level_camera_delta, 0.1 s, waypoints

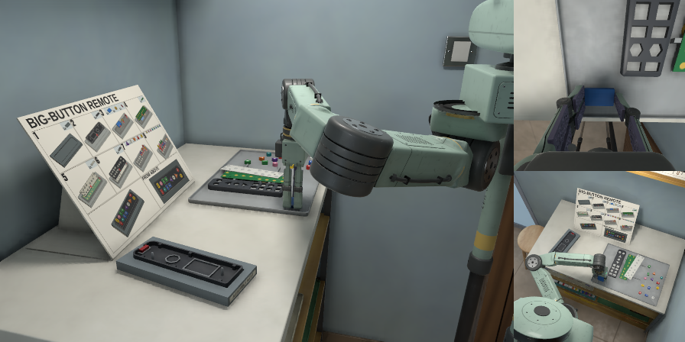R 92 392 908, 0 100 0, 25 0 97, 49. Camera 419, 0 34 94, 100 0 0

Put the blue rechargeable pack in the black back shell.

R490460490500489500490
